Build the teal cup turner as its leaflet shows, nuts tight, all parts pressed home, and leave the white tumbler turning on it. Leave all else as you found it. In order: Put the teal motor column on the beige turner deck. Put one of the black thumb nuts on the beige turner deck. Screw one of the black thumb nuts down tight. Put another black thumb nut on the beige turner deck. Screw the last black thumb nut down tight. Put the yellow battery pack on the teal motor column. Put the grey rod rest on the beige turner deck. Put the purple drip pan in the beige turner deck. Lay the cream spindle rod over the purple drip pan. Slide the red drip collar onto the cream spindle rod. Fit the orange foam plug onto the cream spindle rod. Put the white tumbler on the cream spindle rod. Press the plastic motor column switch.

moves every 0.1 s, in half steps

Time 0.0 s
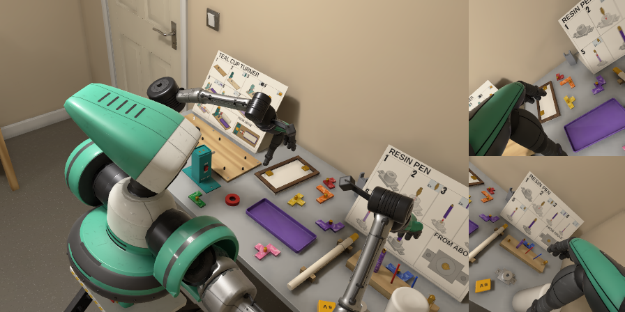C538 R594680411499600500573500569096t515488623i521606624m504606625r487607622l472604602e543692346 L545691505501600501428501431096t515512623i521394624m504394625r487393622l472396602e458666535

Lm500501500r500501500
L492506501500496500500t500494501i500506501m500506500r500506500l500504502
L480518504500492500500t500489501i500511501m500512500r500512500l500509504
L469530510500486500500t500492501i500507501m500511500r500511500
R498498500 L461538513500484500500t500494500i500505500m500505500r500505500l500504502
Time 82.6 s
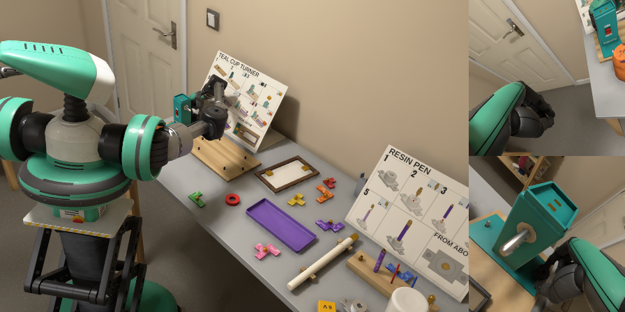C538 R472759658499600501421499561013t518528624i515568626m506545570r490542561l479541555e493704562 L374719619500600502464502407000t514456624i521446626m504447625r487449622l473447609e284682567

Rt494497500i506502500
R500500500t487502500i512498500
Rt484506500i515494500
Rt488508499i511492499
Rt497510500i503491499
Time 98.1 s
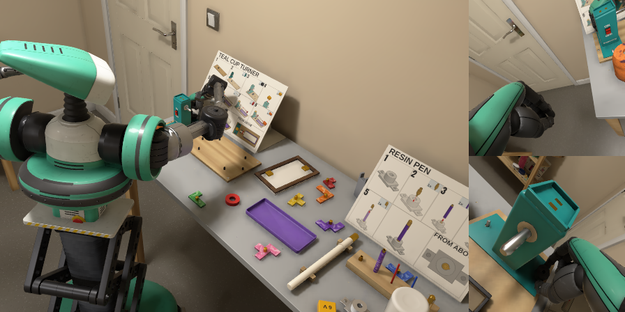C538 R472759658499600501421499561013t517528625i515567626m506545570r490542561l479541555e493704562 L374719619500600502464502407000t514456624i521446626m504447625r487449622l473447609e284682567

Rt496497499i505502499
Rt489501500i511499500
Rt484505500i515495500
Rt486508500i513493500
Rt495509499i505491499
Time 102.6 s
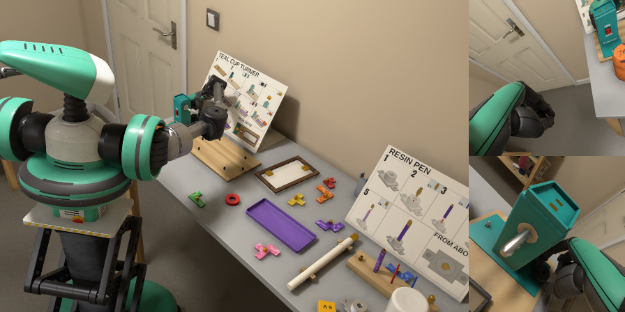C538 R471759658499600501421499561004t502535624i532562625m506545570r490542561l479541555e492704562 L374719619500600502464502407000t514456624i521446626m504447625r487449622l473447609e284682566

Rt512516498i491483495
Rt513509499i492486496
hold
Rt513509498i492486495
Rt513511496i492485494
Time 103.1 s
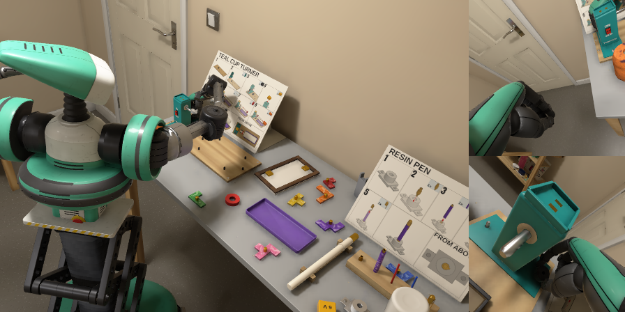C538 R471759658499600501421499561004t506535625i529562626m506545570r490542561l479541555e492704562 L374719619500600502464502407000t514456624i521446626m504447625r487449622l473447609e284682566

Rt513512495i491485493
Rt513514494i492484493
Rt512515494i493483493
Rt511517494i496482494
Ri498482494
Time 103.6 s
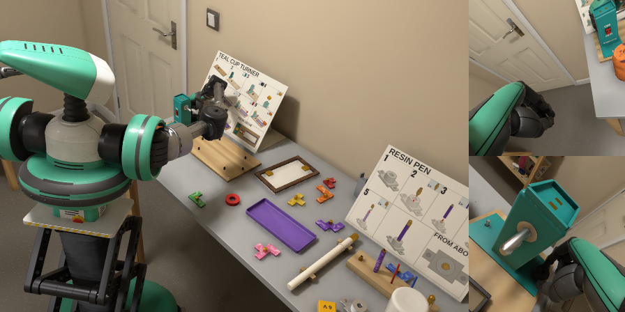C538 R472759658499600501421499561010t517530624i517566625m506545570r490542561l479541555e492704562 L374719619500600502464502407000t514456624i521446626m504447625r487449622l473447609e284682566

Rt502499500i497500500
Rt500496500i498503500
Rt500495500i500504500
Rt497497500i504503500
Rt490500500i510500500
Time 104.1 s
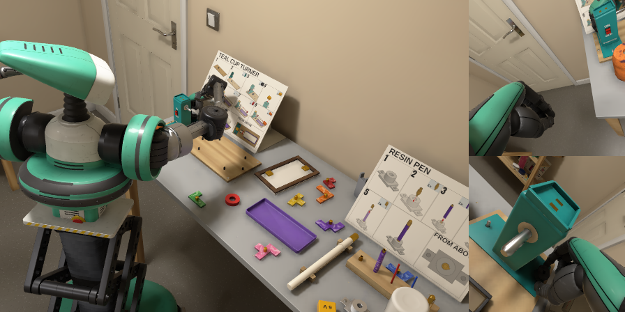C538 R471759658499600501421499561017t516526625i517570626m506545570r490542561l479541555e493704562 L374719619500600502464502407000t514456624i521446626m504447625r487449622l473447609e284682566

Rt484504500i514496500
Rt485507500i514493500
Rt493509499i507492499
Rt504512499i498488498
Rt511515498i491484496
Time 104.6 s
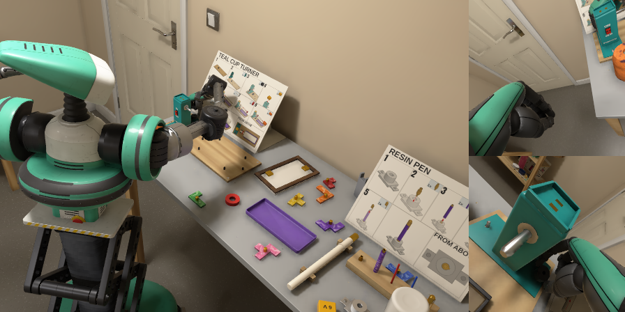C538 R471759658499600501421499561002t503537624i532561625m506545570r490542561l479541555e492704562 L374719619500600502464502407000t514456624i521446626m504447625r487449622l473447609e284682566

Rt512514497i490483494
Rt513509498i492486495
hold
Rt513509497i493486494
Rt513511496i492485493
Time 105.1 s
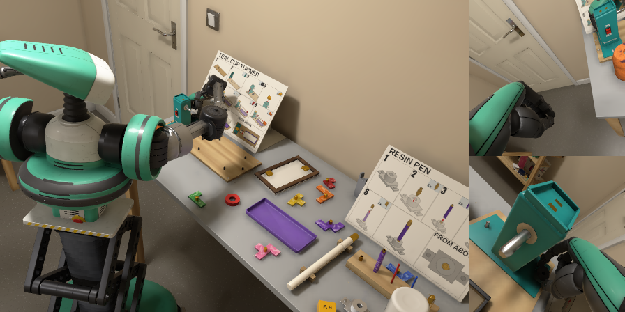C538 R471759658499600501421499561005t506535624i527563626m506545570r490542561l479541555e492704562 L374719619500600502464502407000t514456624i521446626m504447625r487449622l473447609e284682566

Rt514512495i492484493
Ri493484494
Rt512515495i495483494
Rt511516494i497482494
hold
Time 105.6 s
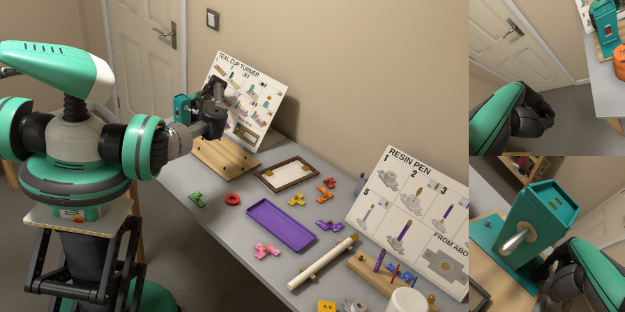C538 R472759658499600501421499561009t515531624i516565625m506545570r490542561l479541555e492704562 L374719619500600502464502407000t514456624i521446626m504447625r487449622l473447609e284682567

Rt504497500i498502500
Rt502494500i499504500
Rt500495500i501504500
Rt493498500i507502500
Rt487503500i513498500
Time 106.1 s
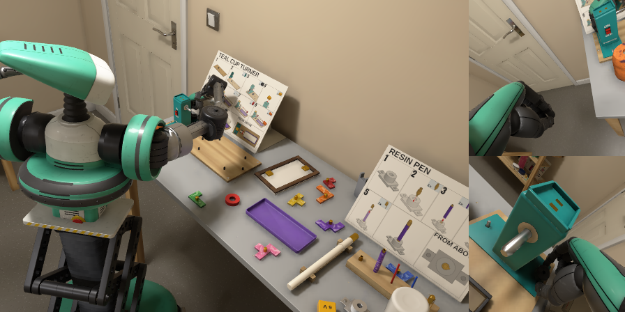C538 R471759658499600501421499561017t516526624i518570625m506545570r490542561l479541555e493704562 L374719619500600503464502407000t514456624i521446626m504447625r487449622l473447609e284682566

Rt484507500i515493500
R500500500t489508500i510492500
Rt499510499i501490498
Rt508514498i493486496
Rt512515497i490483494
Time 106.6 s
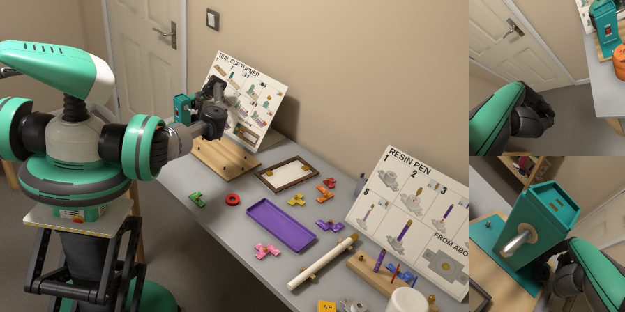C538 R471759658499600501421499561001t503537624i530561625m506545570r490542561l479541555e492704562 L374719619500600502464502407000t514456624i521446626m504447625r487449622l473447609e284682566

Rt513509499i492486496
hold
Rt513510498i493486495
Rt513511497i492485494
Rt513512495i492484493
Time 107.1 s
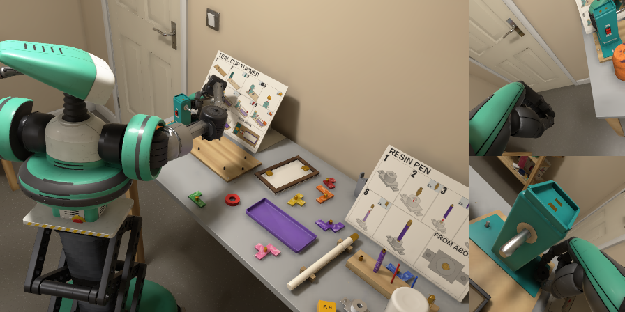C538 R471759658499600501421499561006t508533625i525564626m506545570r490542561l479541555e492704562 L374719619500600502464502407000t514456624i521446626m504447625r487449622l473447609e284682566

Rt513513494i494484493
Rt512515494i495483494
hold
Rt509517494i498482494
Rt503498500i498500500
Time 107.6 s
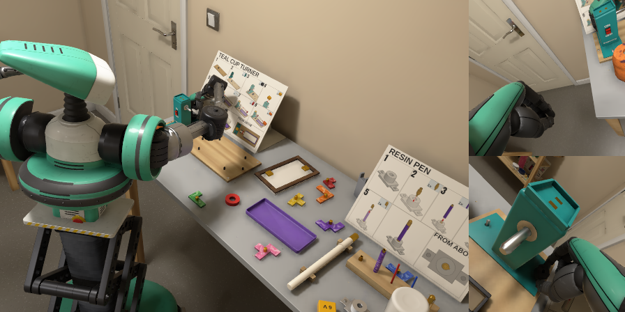C538 R472759658500600501421499561009t517531624i516566625m506545570r490542561l479541555e492704562 L374719619500600502464502407000t514456624i521446626m504447625r487449622l473447609e284682567

Rt501495500i498503500
Rt500495500i500504500
Rt496497500i505503500
Rt489500500i511500500
Rt484505500i515495500
